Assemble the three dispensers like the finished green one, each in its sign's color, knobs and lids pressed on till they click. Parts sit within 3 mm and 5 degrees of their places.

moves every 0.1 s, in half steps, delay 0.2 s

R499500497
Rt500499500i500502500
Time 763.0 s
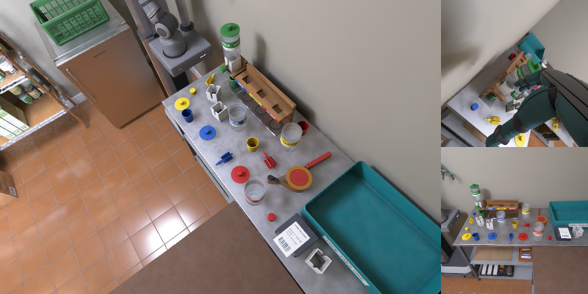C563 R463666544500600500558500419080t513490603i518589604m503590605e375652557

Rt500493497i500508496m500505498
Rt500486493i500516491m500512493
Rt499483489i500521487m500514491
Rt500485488i500515489m500513490
Ri500510491m500510492
Ri500506494m500507494
Ri500505494
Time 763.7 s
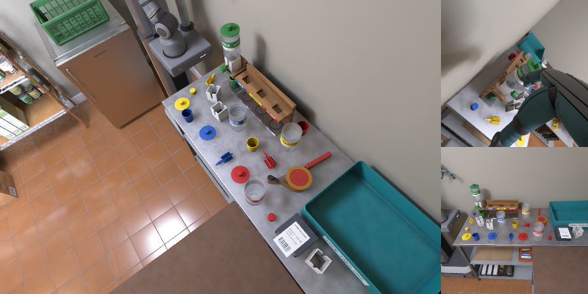C563 R463666544500600500558500419080t512473593i518605596m503603597e374652557

Ri500501497
R487498470509510505500i500499500
R463494430520528513500
R443492396530542521500
R434492384533546523500
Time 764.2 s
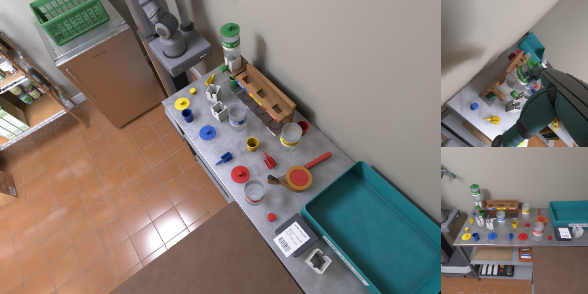C563 R462666543499600501557501418080t513469589i518610589m503610591e375652557

R433494381535548524500
R431494380535548524500
R430500382533546523500
R429508384530544521500
R427520387524542518500
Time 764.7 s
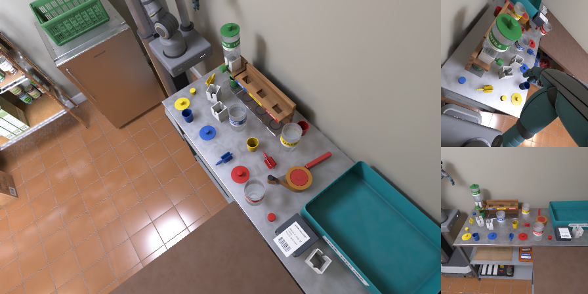C563 R448664519488595529523531408080t513469589i518610590m503610591e381649555

R427530389519538515500
R426540393516534513500
R428548399510530510500
R429558401506526510500
R430564407501524507500
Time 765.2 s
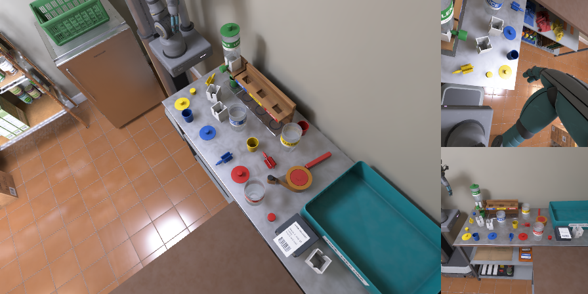C563 R431668494489585551488550414080t513469589i518610590m503610591e391645548

R430572411498520504500
R433578415496518503500
R435582419493514501500
R438586422491514500500
R436588426489512499500
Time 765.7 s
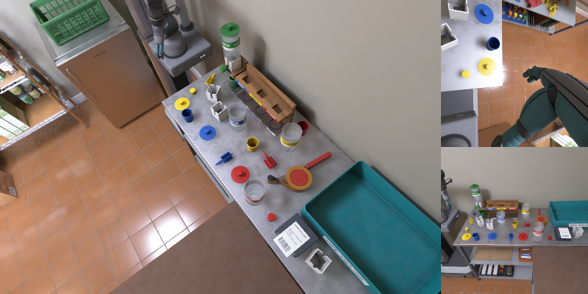C563 R415683473496583555470552420080t513469589i518610590m503610591e397644542

R438590427488510500500
R438590427487510499500
R439588425487510499500
R438590427487512499500
R438590427488512498500
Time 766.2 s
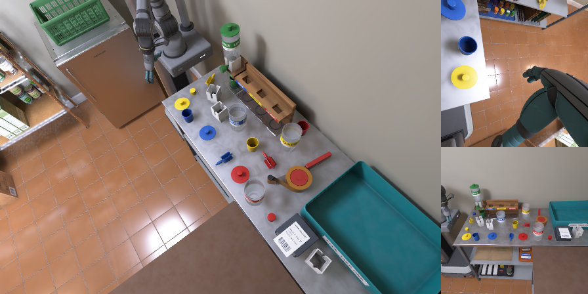C563 R401704456501587550462547420080t513469589i518610590m503610591e402644533

R452570442489508499500
R473538467
R493512487
hold
hold
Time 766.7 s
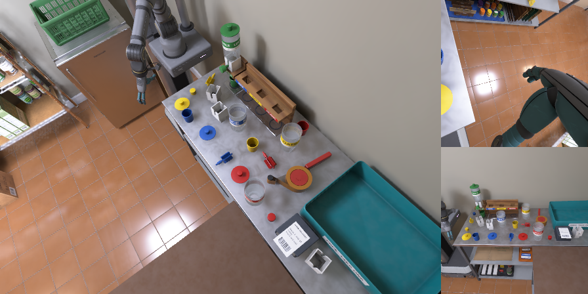C563 R389721442506590543457541420080t513469589i518610590m503610591e408648519

hold
hold
R501500498
R502500496
hold
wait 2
